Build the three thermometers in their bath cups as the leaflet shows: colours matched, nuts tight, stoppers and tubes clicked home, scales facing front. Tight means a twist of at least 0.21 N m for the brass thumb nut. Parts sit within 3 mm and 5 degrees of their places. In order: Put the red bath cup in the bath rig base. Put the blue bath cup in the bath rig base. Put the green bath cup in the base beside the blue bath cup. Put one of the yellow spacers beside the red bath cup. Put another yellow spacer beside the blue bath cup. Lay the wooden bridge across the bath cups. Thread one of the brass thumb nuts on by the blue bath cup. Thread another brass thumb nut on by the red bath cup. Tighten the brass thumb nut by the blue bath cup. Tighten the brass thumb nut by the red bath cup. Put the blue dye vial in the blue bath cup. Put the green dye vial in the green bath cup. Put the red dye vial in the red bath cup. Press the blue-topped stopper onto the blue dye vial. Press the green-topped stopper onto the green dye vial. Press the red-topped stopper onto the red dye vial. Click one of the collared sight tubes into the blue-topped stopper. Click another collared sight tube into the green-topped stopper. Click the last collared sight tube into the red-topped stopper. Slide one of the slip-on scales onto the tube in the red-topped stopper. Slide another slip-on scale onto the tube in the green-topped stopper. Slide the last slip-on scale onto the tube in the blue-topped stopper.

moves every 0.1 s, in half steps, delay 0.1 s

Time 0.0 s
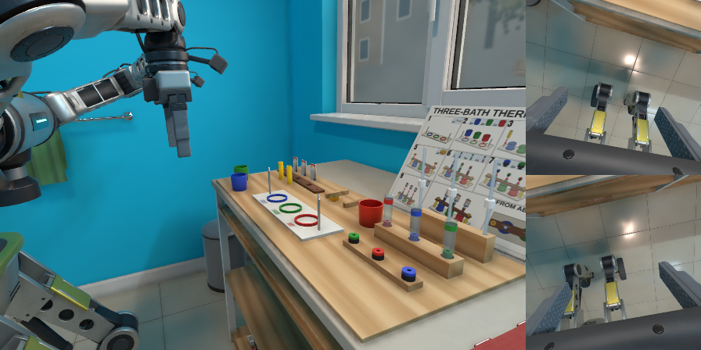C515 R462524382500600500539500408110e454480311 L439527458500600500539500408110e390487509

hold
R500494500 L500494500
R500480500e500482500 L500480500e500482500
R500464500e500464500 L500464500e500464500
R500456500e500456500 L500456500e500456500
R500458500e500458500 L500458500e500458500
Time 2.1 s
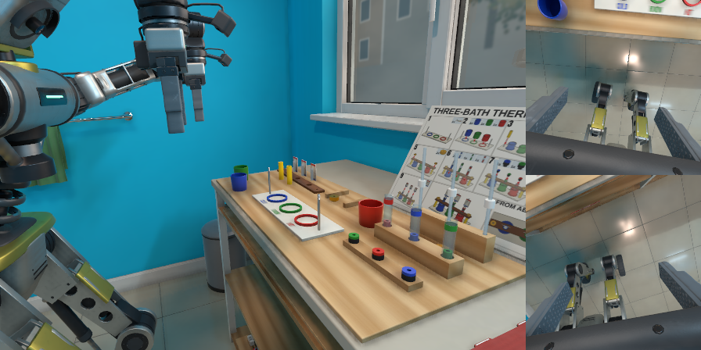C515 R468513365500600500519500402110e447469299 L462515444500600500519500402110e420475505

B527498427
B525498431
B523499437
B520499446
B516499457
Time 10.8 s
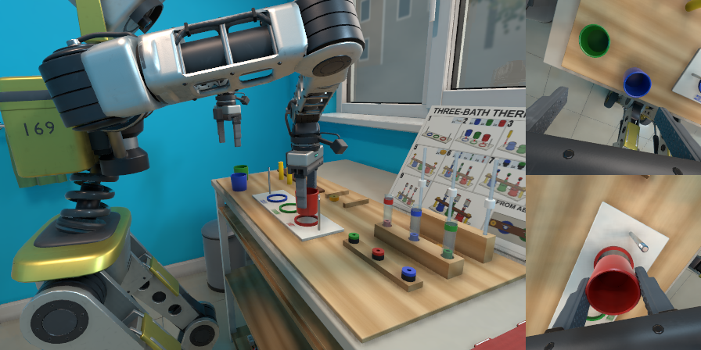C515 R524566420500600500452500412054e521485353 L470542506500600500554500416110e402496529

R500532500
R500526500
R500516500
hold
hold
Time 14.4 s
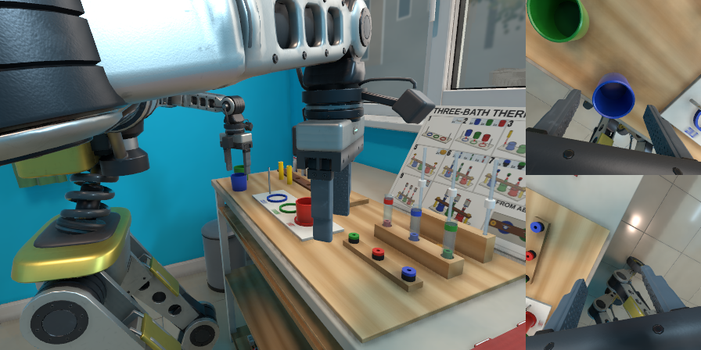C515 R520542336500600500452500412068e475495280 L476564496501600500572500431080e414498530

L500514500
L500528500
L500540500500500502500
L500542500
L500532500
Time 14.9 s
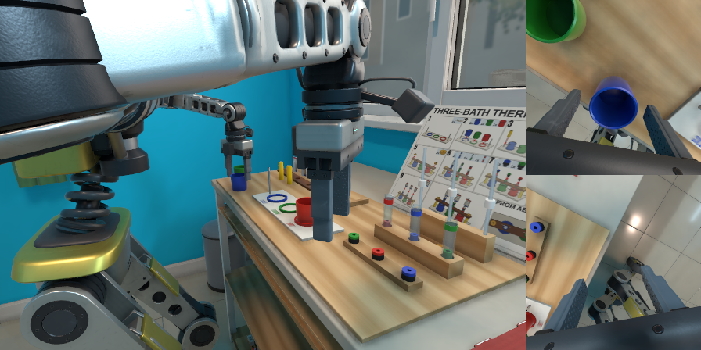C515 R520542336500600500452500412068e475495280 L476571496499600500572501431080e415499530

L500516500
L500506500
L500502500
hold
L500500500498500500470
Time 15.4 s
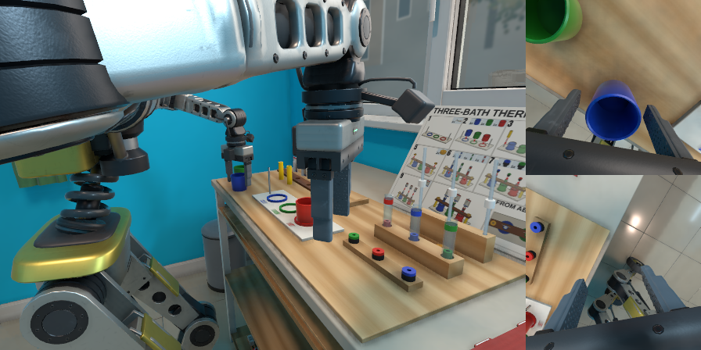C515 R520542336500600500452500412068e475495280 L477574496500600500572500431080e416500530

hold
hold
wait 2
L500500500502500500495
hold
L500500500500500500500
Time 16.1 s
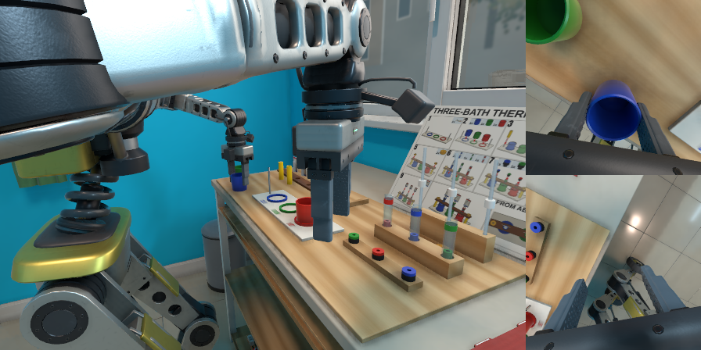C515 R520542336500600500452500412068e475495280 L477574496500600500572500431054e416500530

hold
L500498500
L500492500
L502482498
L509466492
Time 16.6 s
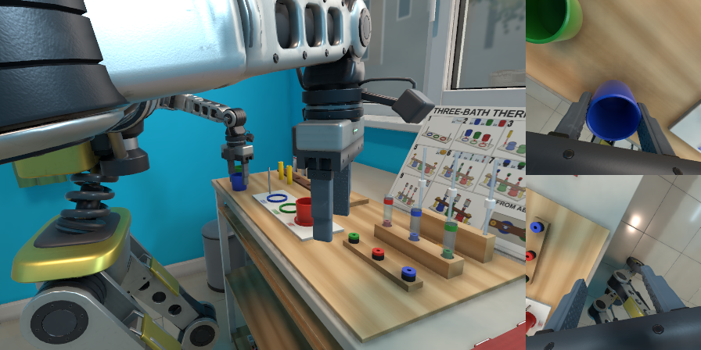C515 R520542336500600500452500412068e475495280 L476574496500600500573500431054e416500530

L517448482500498500500
L531432465500496500500
L544420450500494500500
L556416437500494500500e585470488
L561416432500494500500e596462479
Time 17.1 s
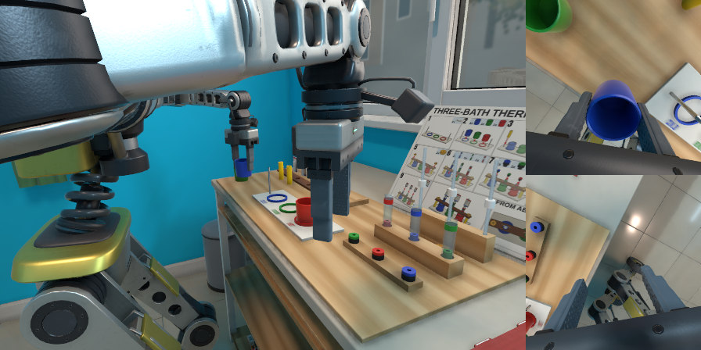C515 R520542336500600500452500412068e475495280 L483558489500600500574500433054e424497530

L565418429500494500500e598462471
L566428427500494500500e598462461
L569460422
R500500500 L567500422500498500500
L546558447
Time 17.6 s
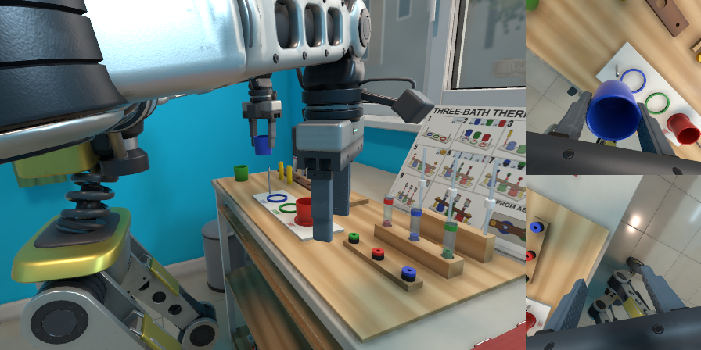C515 R520542336500600500452500412068e475495280 L501539469500600501578501437054e451487521

L522602479
L505608497
L500590500
L498564500
L498540502e500512500
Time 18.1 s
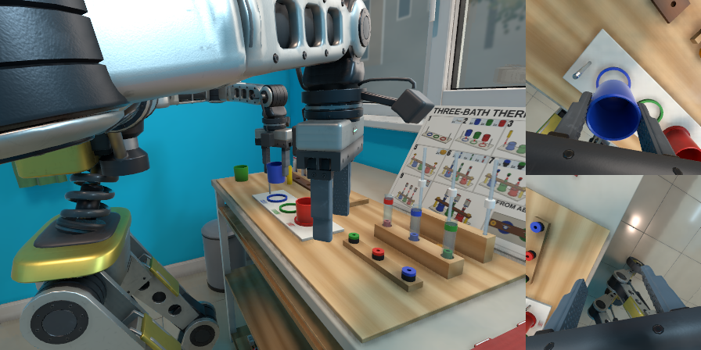C515 R520542336500600500452500412068e475495280 L507561461499600500578501437054e461497515

L498520502
hold
hold
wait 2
L502504500
L502510500
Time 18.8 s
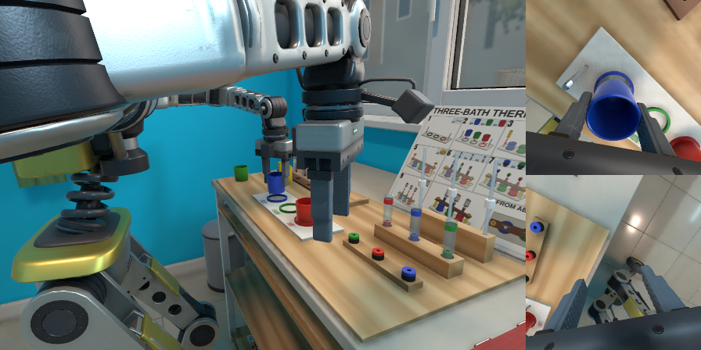C515 R520542336500600500452500412068e475495280 L507566462500600500578500437054e461499515

L500522500
L500532498
L500528498
L500516500
hold
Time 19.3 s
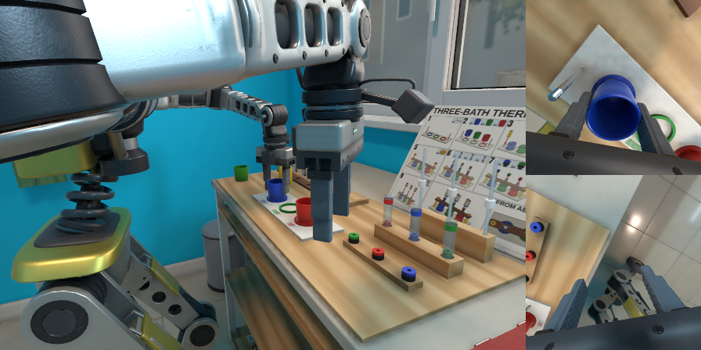C515 R520542336500600500452500412068e475495280 L507572461500600500578501437054e461502515

hold
L500502500500500500514
hold
hold
hold
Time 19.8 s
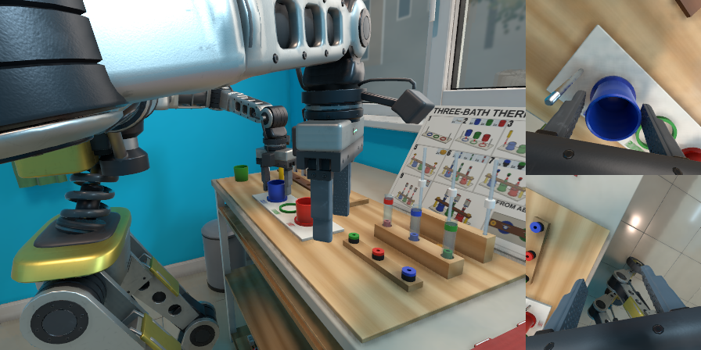C515 R520542336500600500452500412068e475495280 L507573462500600500578500437068e461502515

L500498500
L500490500
L500478500
L500462500
L498446500
L500428500
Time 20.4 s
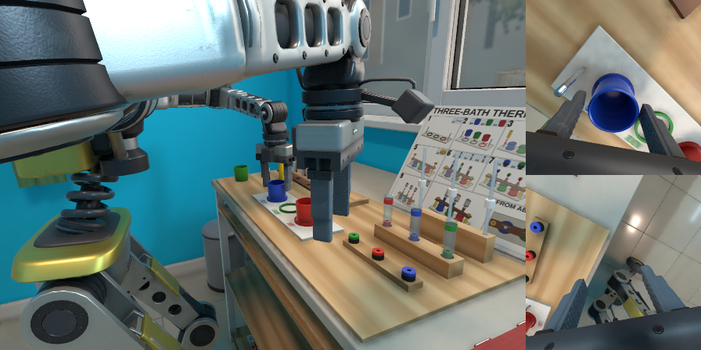C515 R520542336500600500452500412068e475495280 L507568462500600500578500437068e461500515

L498414502
L495402513
L486402530498500500512e469454517
L471428557498502500500
L461462584500504500500
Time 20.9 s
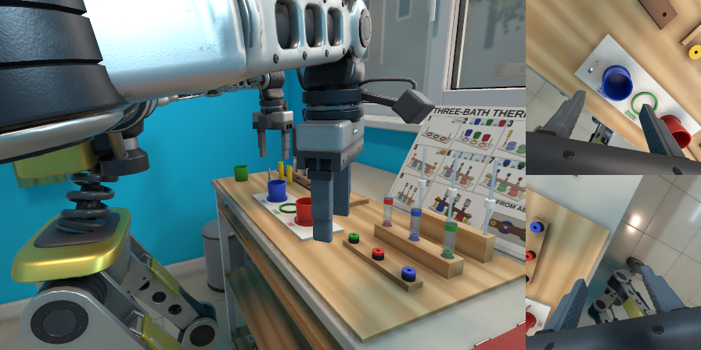C515 R520542336500600500452500412068e475495280 L506544465500600500578500437080e456490518

L453498598500504502500
R500500500 L452522600500504502500
L453536598500504500500
L453540596500504500500
L455542596
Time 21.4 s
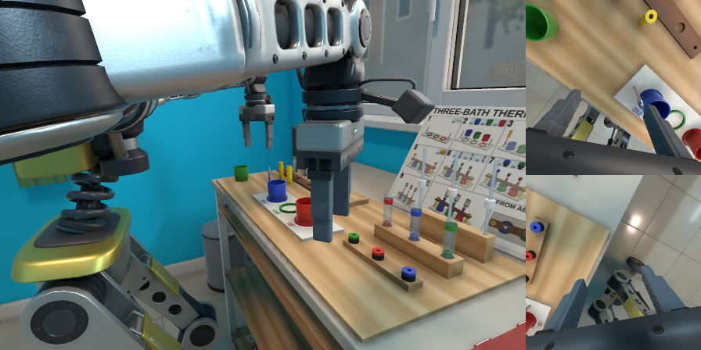C515 R520542336500600500452500412068e475495280 L494544490500600499575499434080e432492528

L455544596502504502500
L455548594
L456548591500504500500
L463546577
L472540559
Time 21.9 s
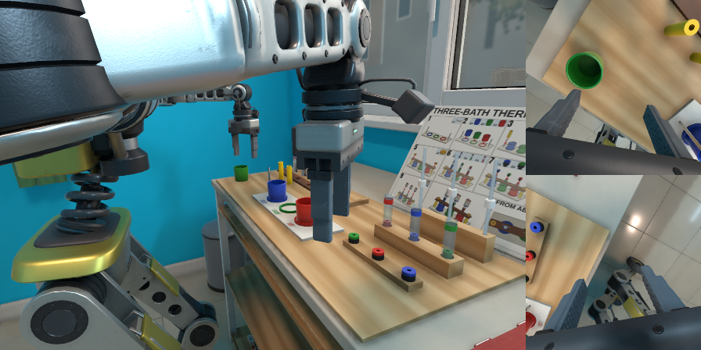C515 R520542336500600500452500412068e475495280 L481556516500600499573500432080e410497530

L481534537
L490526521
L496514509
hold
hold
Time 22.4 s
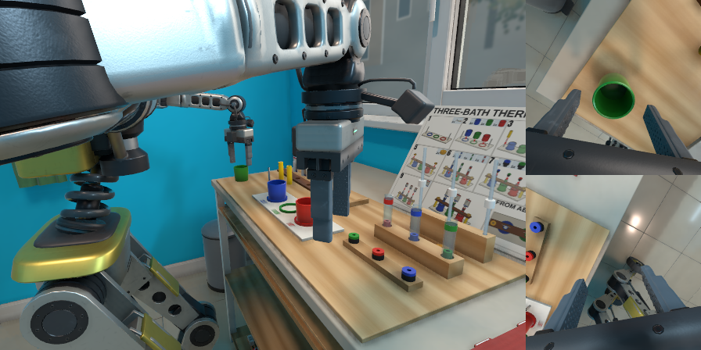C515 R520542336500600500452500412068e475495280 L476564525500600499573500431080e405498529

hold
hold
L500514498
L499528496
L500540498500502500500
L500542500
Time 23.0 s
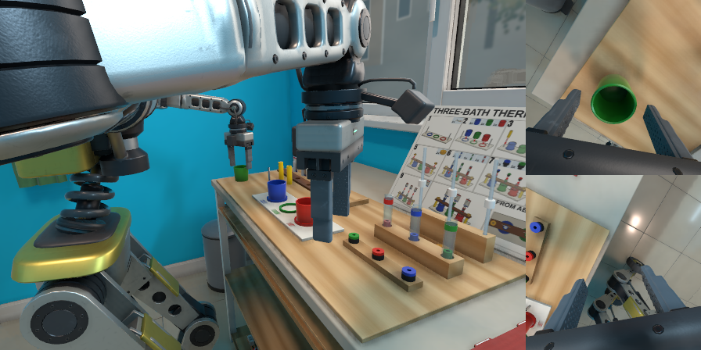C515 R520542336500600500452500412068e475495280 L476568525500600499573500431080e406499529

L500532500
L502516500
L500506500
L500502500
hold
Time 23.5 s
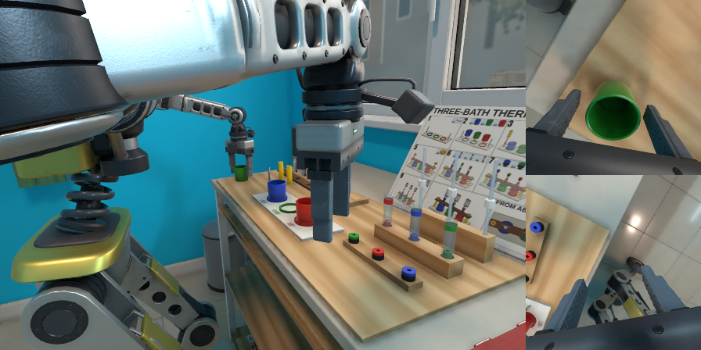C515 R520542336500600500452500412068e475495280 L476574525500600500572500431080e407500530

L500500500500500500470
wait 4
L500500500500500500494
hold
hold
L500492500
L500482500
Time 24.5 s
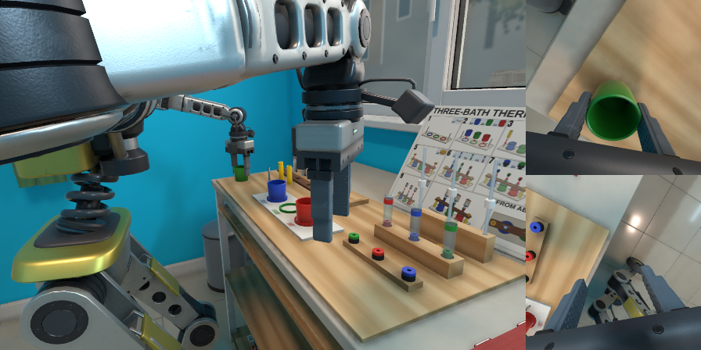C515 R520542336500600500452500412068e475495280 L476574525500600500572500431055e407500530

L502462498
L504444491
L511426475
L519416457
Re500500502 L530422432e540482504
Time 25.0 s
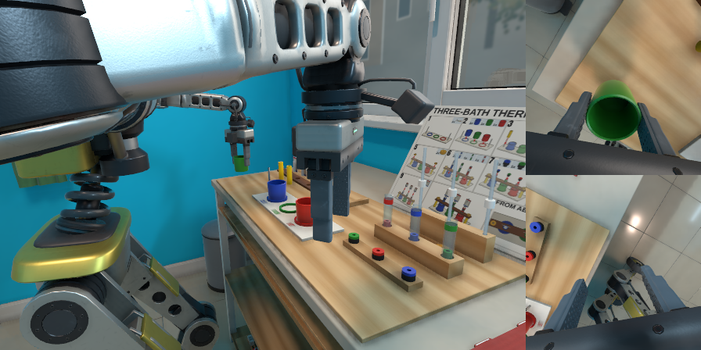C515 R520542336500600500452500412068e475495280 L477562522500600500572500431055e406498530

L541436414
L547454402
L549470393
L550478391
L550484391e602480478
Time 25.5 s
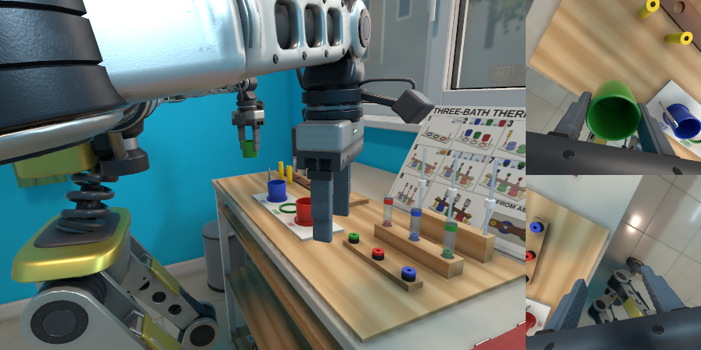C515 R520542336500600500452500412068e475495280 L489546499500600500572500431055e423494530

L550486391e602478470
L550486391e604480459
L550486391
L550490391
L550504391
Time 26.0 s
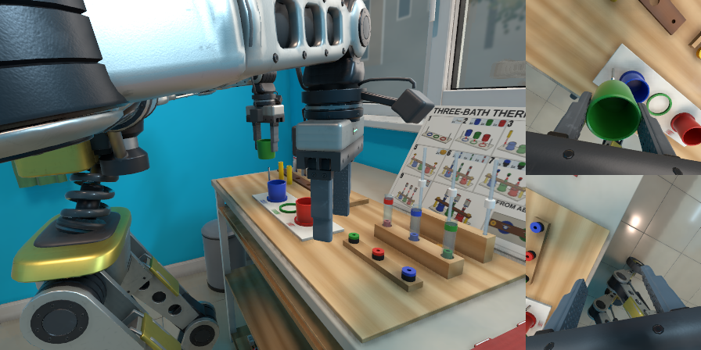C515 R520542336500600500452500412068e475495280 L502542469500600500572500431055e452489520

L549522393
L542552409
L532578430e553530444
L520584459
L509578484
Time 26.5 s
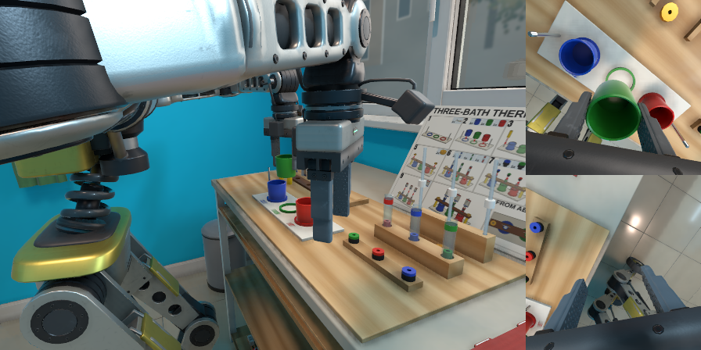C515 R520542336500600500452500412068e475495280 L514552443499600500572500431055e474492502

L502560500
L500538502
L500518502
hold
hold
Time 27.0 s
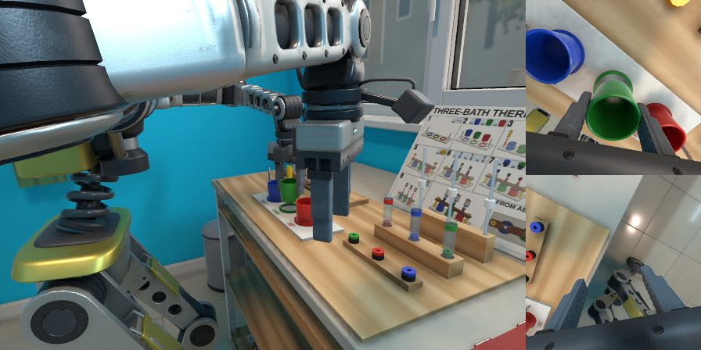C515 R520542336500600500452500412068e475495280 L516566441500600499572500431055e476499500

hold
hold
L500504500
L500512500
L500524500
L500532500
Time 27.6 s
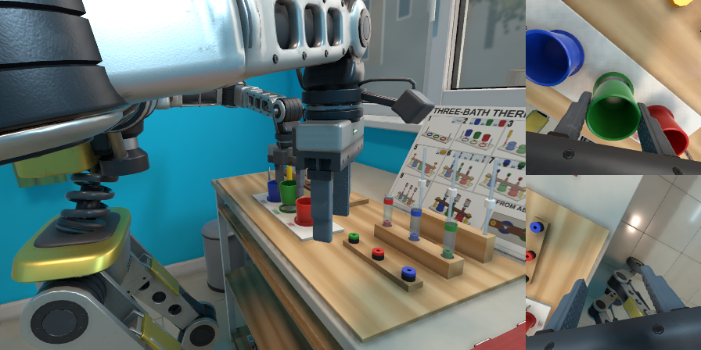C515 R520542336500600500452500412068e475495280 L516568441500600500572500431055e476500500

L500526498
L500514498
L500506500
hold
hold
L500502500500500500513
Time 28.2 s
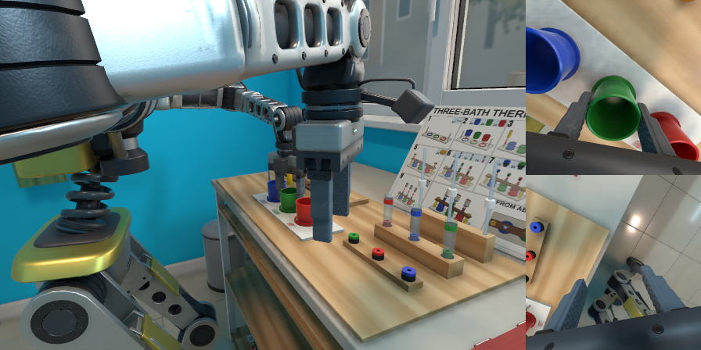C515 R520542336500600500452500412068e475495280 L516572441500600499572500431055e476503499

hold
hold
hold
L500494500
L500484500
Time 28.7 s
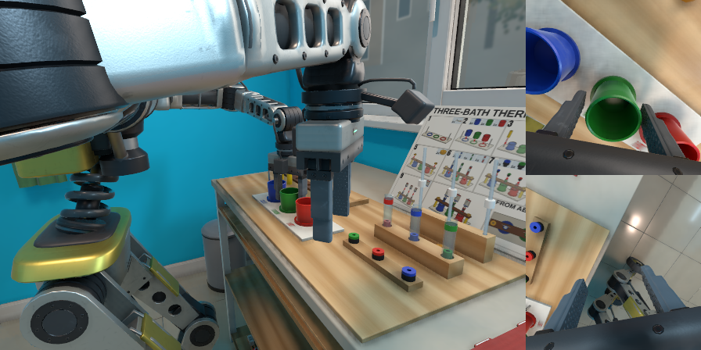C515 R520542336500600500452500412068e475495280 L516573441500600499572500431068e476503499

L500470500
L500456500
L501436506
L501418514
L503416540500498500472
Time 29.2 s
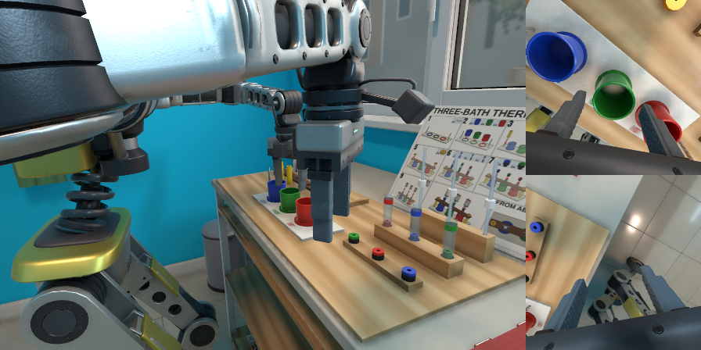C515 R520542336500600500452500412068e475495280 L516560441500600499572499431068e475498501

L506428574
L508452603500500502500
L511484616
L509510621
L510522623e448510542
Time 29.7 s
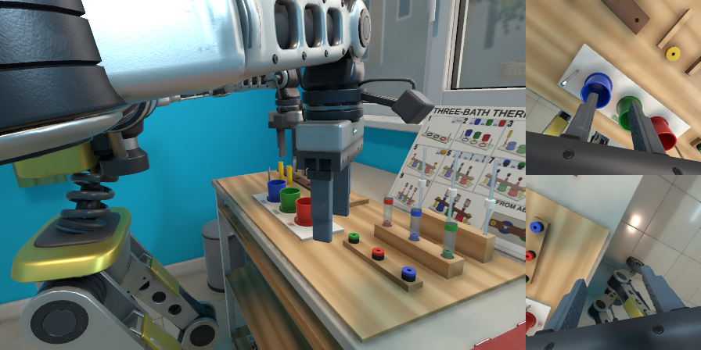C515 R520542336500600500452500412068e475495280 L518547466500600499573500431040e464491512

L509528621502500500500e450506535
L509532619
L509534609
L507534591
L506532564
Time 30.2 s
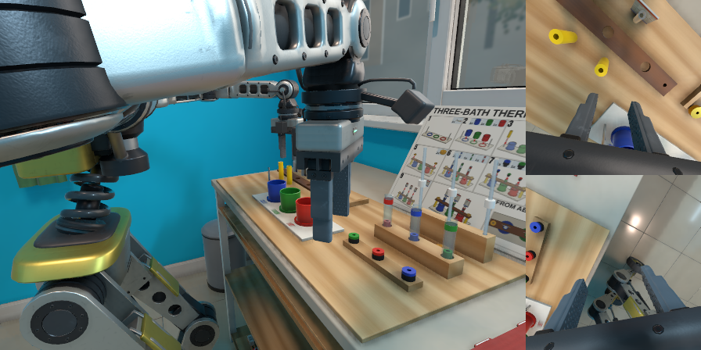C515 R520542336500600500452500412068e475495280 L520556497500600500573500431040e452495521

L504528536
L501520516
L501508506
hold
hold
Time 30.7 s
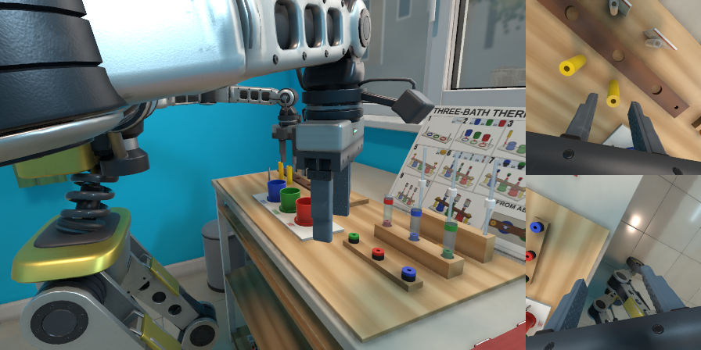C515 R520542336500600500452500412068e475495280 L520561504500600500573500431040e451497522

L500510498
L498522498
L498532498
L500532500
L502524500
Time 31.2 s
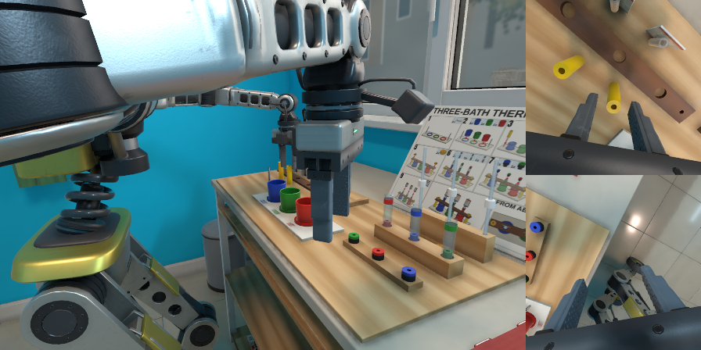C515 R520542336500600500452500412068e475495280 L520566504500600500573500431040e451499521

L500512500
L500504500
hold
hold
L500500500500500500471
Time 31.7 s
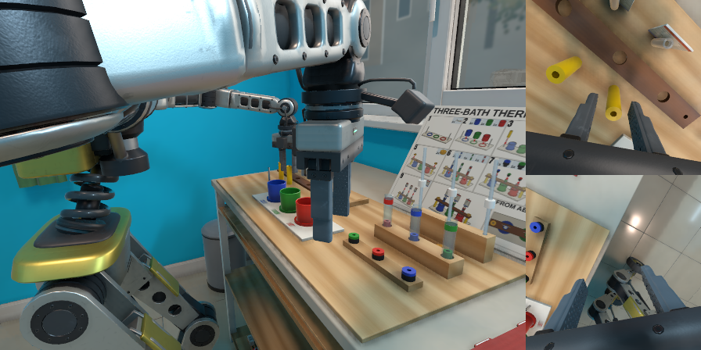C515 R520542336500600500452500412068e475495280 L520569504500600500573500431040e451501521

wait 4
L500500500500500500494
hold
hold
L500488500
L500472500
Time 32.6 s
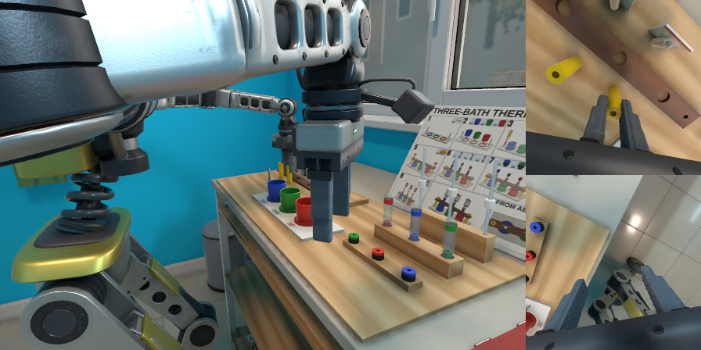C515 R520542336500600500452500412068e475495280 L520568504500600500573500431016e451501521

L500454500
L501440494
L503436465500494500500
L506440431500488500500
L508452404500482500500e534472478
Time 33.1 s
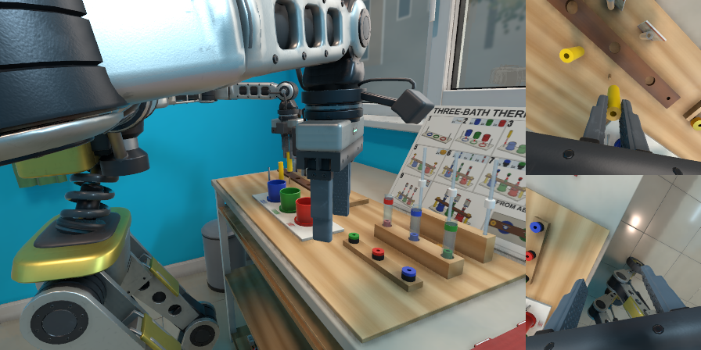C515 R520542336500600500452500412068e475495280 L521554499500600500575500434016e451496521

L509462390500478500500
L510470385500476500500
L510476383498474500500
L509478381498472500500
L509476381500472500500
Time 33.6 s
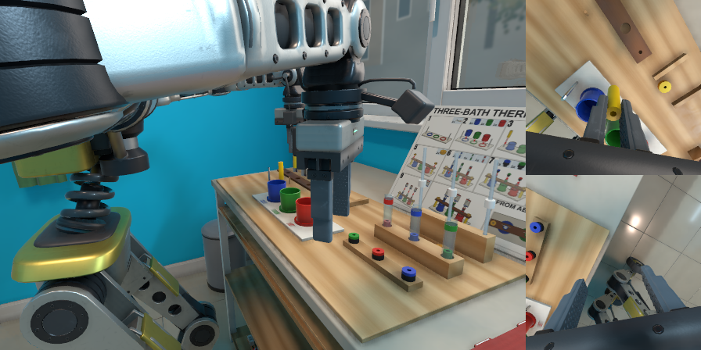C515 R520542336500600500452500412068e475495280 L523545469500600500587500452016e463490513

L509476381500474500500
L511478381500474500500e554478427
L511478381500472500500
L509478381498472498500
L509480381498474498500
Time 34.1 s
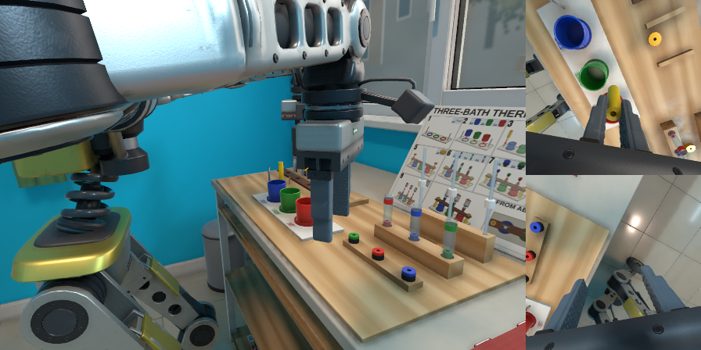C515 R520542336500600500452500412068e475495280 L526539436499600501597501476016e479485493

L510484385500476498500
L509492400500480500500
L505500419500486500500
L503508448
L502514471500498498500
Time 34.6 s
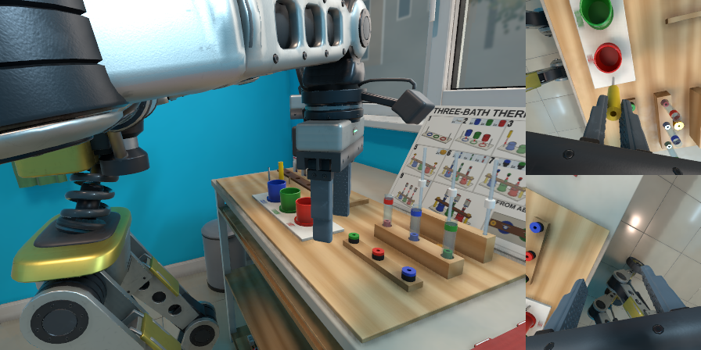C515 R520542336500600500452500412068e475495280 L528536409499600501600501494016e488483470

L502510489
L502504498
hold
L500500500
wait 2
L500508500
L500518500
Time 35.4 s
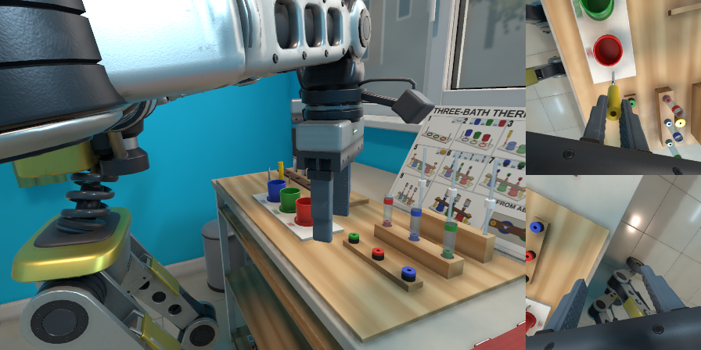C515 R520542336500600500452500412068e475495280 L529538407500600500600500494016e489484467

L500532500
L500540500498500500500
L500532500
L500518500
L500508500
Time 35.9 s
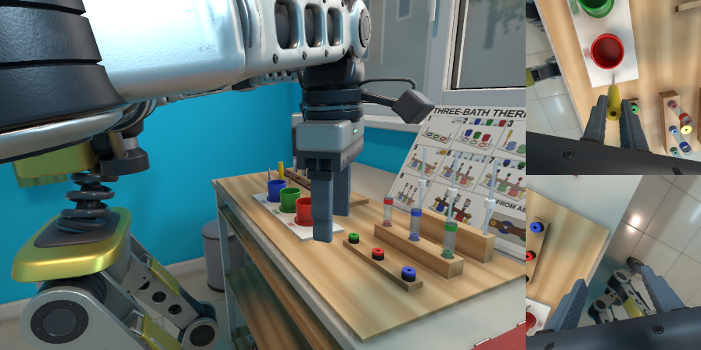C515 R520542336500600500452500412068e475495280 L529546407500600500600500494016e489488467

hold
hold
hold
L500514500
L500532500
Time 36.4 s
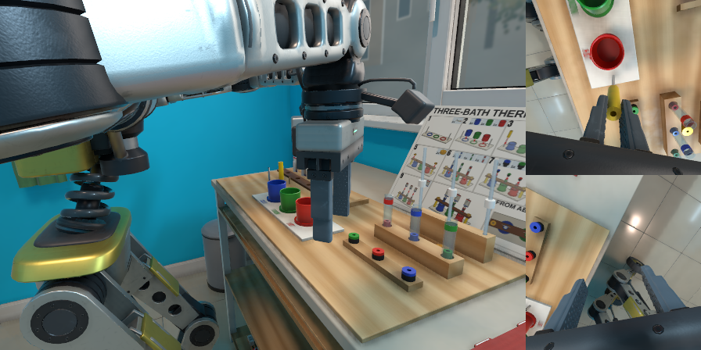C515 R520542336500600500452500412068e475495280 L529547407500600500600500494016e489489467

L500552500
L500566500
L500568500
L500558500
L500540500500500500500
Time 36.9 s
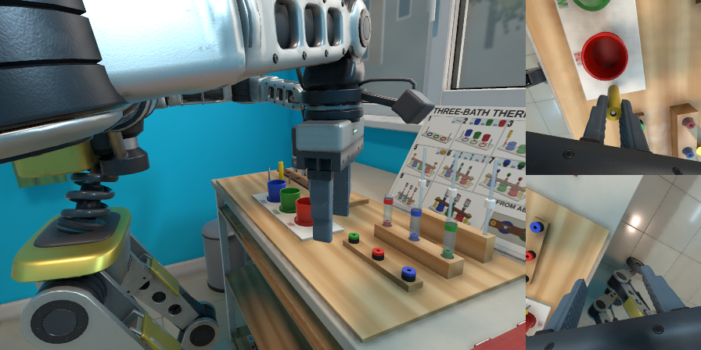C515 R520542336500600500452500412068e475495280 L529563407500600500600500494016e490496467

L500522500
L500508500
hold
hold
L500500500
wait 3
L500500500500500500512
